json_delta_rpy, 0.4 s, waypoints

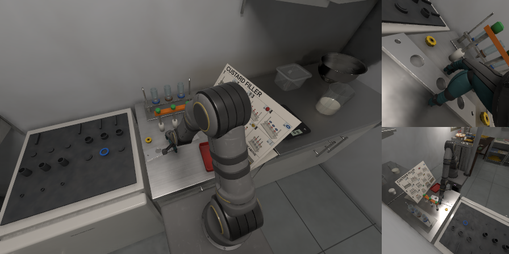R 451 76 12, 0 0 -100, 99 16 0, 74, tips 13 -4 105, 20 83 106, 6 83 105. Base. Head -19 52. Camera 11 134 691, 59 -21 -78, -33 -94 0

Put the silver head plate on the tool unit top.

{"arm": {"position": {"x": 0.5, "y": 0.3, "z": 45.0}, "rotation": {"roll": 0.0, "pitch": 0.1, "yaw": 0.5}, "thumb": {"thumb_x": 0.0, "thumb_y": -0.6, "thumb_z": 0.2}, "index": {"index_x": 0.0, "index_y": -0.2, "index_z": 0.0}, "middle": {"middle_x": -1.0, "middle_y": -1.5, "middle_z": 0.1}}, "base": {"forward": 0.1, "left": 0.0, "turn_left": 0.0}}
